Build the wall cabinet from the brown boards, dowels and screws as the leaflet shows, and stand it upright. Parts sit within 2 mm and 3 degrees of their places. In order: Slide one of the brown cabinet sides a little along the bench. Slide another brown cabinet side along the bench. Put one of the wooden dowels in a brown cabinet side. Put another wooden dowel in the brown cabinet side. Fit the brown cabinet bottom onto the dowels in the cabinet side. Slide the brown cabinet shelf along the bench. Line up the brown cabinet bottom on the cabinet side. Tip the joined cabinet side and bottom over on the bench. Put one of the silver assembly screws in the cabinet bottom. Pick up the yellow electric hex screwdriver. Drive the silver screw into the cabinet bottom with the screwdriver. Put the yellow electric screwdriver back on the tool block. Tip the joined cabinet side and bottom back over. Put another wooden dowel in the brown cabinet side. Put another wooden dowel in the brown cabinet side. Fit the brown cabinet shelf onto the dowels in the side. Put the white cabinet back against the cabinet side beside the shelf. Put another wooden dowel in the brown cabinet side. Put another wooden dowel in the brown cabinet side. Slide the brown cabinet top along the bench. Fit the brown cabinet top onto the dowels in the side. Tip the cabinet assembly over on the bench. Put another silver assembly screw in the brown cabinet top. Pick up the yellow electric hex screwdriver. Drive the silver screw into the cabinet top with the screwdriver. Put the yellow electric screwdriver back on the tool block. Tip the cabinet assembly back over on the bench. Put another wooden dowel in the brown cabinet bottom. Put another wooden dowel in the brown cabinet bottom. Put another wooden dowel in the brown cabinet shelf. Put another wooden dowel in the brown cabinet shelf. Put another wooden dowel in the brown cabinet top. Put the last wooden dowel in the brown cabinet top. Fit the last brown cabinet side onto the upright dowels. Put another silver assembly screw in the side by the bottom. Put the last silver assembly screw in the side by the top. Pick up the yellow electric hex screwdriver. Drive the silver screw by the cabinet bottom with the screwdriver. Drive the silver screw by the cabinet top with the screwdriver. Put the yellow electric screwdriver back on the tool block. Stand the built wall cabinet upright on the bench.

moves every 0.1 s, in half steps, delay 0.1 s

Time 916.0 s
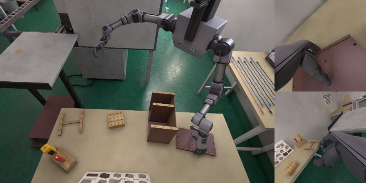C553 R425697504527550417405500469042t515518625i523576626m505576625r487576622l466576609e504644582 L619765332501598520504480598096t515512623i526395624m505393625r484392621l460398603e663709417

Lr500505501 B493494500
B494495500
B495495500
Lr500505502 B495496500
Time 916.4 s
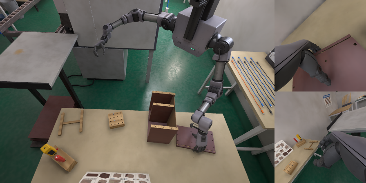C553 R425697508527550417405500469042t515518625i523576626m505576625r487576622l466576609e504644585 L620765336501598520504480598096t515512623i526395624m505393625r484393621l460398603e663709420

B496497500
B497498500
hold
hold
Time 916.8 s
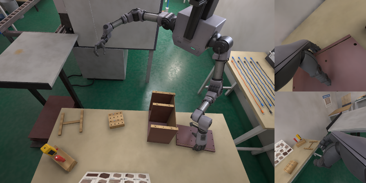C553 R425697510527550417405500469042t515518625i523576626m505576625r487576622l466576609e504644587 L620765337501598520504480598096t515512623i526395624m505394625r484394622l460398603e663709422

B499498500
B498497500
Lr500502500 B496496500
B495496500
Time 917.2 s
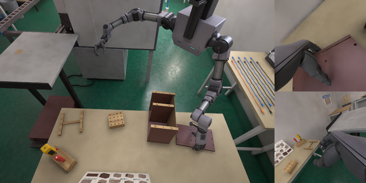C553 R425697511527550417405500469042t515518625i523576626m505576625r487576622l466576609e504644588 L620765339501598520504480598096t515512623i526395624m505394625r484394622l460398603e663709423

B494495500
B494494500
B493494500
B492493500
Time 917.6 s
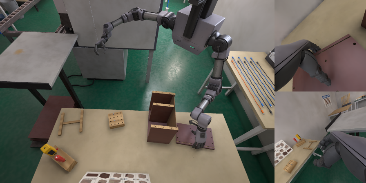C553 R425697515527550417405500469042t515518625i523576626m505576625r487576622l466576609e504644592 L620765342501598520504480598096t515512623i526395624m505394625r484393622l460398603e663709427

B492493500
B493493500
B493494500
B493494500
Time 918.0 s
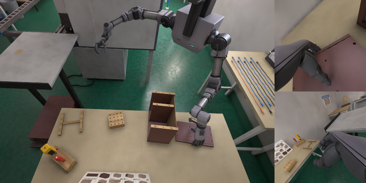C553 R425697519527550417405500469042t515518625i523576626m505576625r487576622l466576609e504644596 L620765347501598520504480598096t515512623i526395624m505394625r484394622l460398603e663709431

B493494500
B494495500
B496496500
B497497500
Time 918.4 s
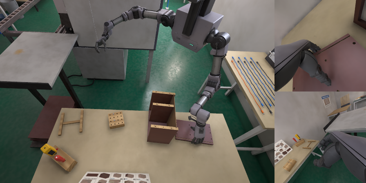C553 R425697523527550417405500469042t515518625i523576626m505576625r487576622l466576609e505644599 L620765350501598520504480598096t515512623i526395624m505394625r484394622l460398603e663709435

hold
B499499500
hold
B498499500
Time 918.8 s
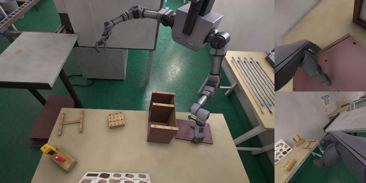C553 R425697523527550417405500469042t515518625i523576626m505576625r487576622l466576609e505644600 L620765351501598520504480598096t515512623i526395624m505394625r484395622l460398603e663709435

B497498500
B496496500
Lr500502500 B495495500
B494494500
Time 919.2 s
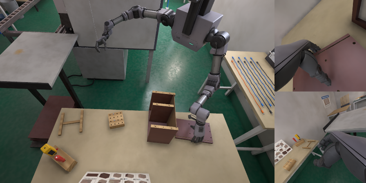C553 R425697525527550417405500469042t515518625i523576626m505576625r487576622l466576609e505644602 L620765353501598520504480598096t515512623i526395624m505394625r484393621l460398603e663709437

B493494500
B492494500
Lr500504501 B492493500
B493493500
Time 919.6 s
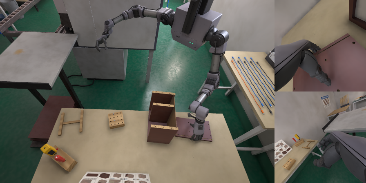C553 R426697530527550417405500469042t515518625i523576626m505576625r487576622l466576609e505644607 L621765357501598520504480598096t515512623i526394624m505393625r484393621l460398603e664709442

Lr500504502 B493493501
B493494500
B493494500
B494495500
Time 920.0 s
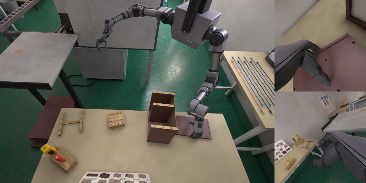C553 R426697534527550417405500469042t515518625i523576626m505576625r487576622l466576609e505644611 L621765361501598520504480598096t515512623i526394624m505393625r484393622l460398603e664709446

B495495500
B496496500
B497497500
Lm500501500
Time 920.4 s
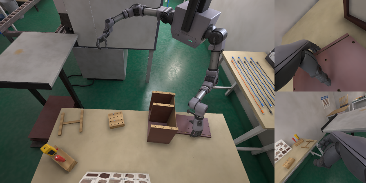C553 R426697536527550417405500469042t515518625i523576626m505576625r487576622l466576609e505644613 L621765364501598520504480598096t515512623i526394624m505393625r484393622l460398603e664709448

B499500500
B498499500
Lr500503500 B497497500
B495495500
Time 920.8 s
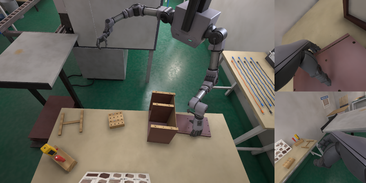C553 R426697537527550417405500469042t515518625i523576626m505576625r487576622l466576609e505644614 L621765365501598520504480598096t515512623i526394624m505394625r484394622l460398603e664709449

B493494500
B493494500
B493494500
B494495500
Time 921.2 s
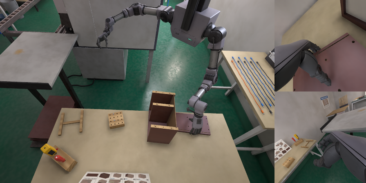C553 R426697541527550417405500469042t515518625i523576626m505576625r487576622l466576609e505644618 L621765369501598520504480598096t515512623i526394624m505393625r484394621l460398603e664709453

Lr500503501 B496496500
B498497500
hold
hold
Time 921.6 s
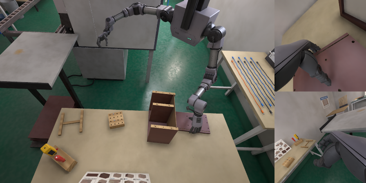C553 R426697543527550417405500469042t515518625i523576626m505576625r487576622l466576609e505644620 L621765371501598520504480598096t515512623i526394624m505394625r484394622l460398603e664709455

hold
hold
Lr500501500
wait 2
L502500520500508500500r500500501
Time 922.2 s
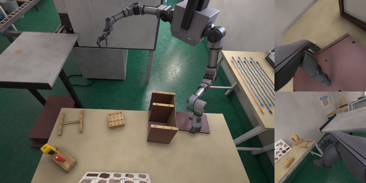C553 R426697543527550417405500469042t515518625i523576626m505576625r487576622l466576609e505644620 L621765370501598520504480598096t515512623i526394624m505394625r484395622l460398603e664709455

L503500539500514500500r500499500
L506502558
L506502565
L504502551
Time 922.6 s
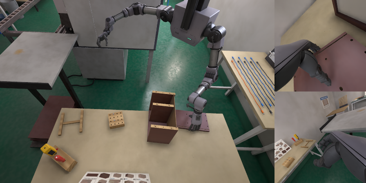C553 R426697542527550417405500469042t515518625i523576626m505576625r487576622l466576609e505644620 L622765379502598520510480598096t515512623i526393624m505393625r484393622l460398603e670711463

L504502529i500502501
L500496513
L499492507i500503501
L500476503r500502501
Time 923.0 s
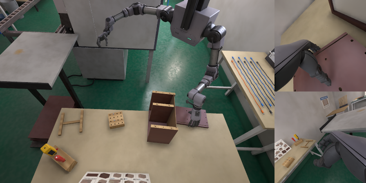C553 R426697542527550417405500469042t515518625i523576626m505576625r487576622l466576609e505644620 L622765385502598520510480597096t515512623i526394624m505393625r484393622l460398603e672711466

L500460497
L501456496
L500464497i500497499r500499499
L500480500
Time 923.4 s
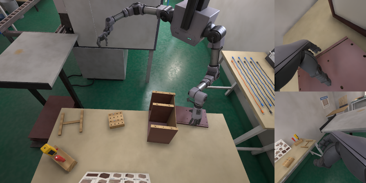C553 R426697543527550417405500469042t515518625i523576626m505576625r487576622l466576609e505644620 L622757385502598520509480597096t515512623i526398626m505394625r484395622l460398603e674710464

hold
hold
hold
L502496510492502501500t500497501i500504501m500504500r500504500l501503501
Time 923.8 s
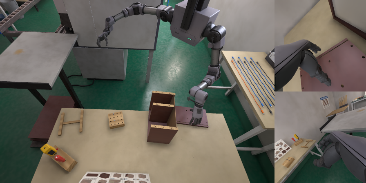C553 R426697543527550417405500469042t515518625i523576626m505576625r487576622l466576609e505644620 L622755385502598520509480597096t515512623i526395625m505394625r484394621l460398603e674710463

L503492521482502503500t500493502i499507501m500507500r501508500l501505503
L507492535473500504500t500491501i499509500m500509500r501510500l501507503
L506492539469500503500t500489501i499506499m500510500r501510500l501506503
L508490540466500503500t500490500m500511500r501510500l501505502
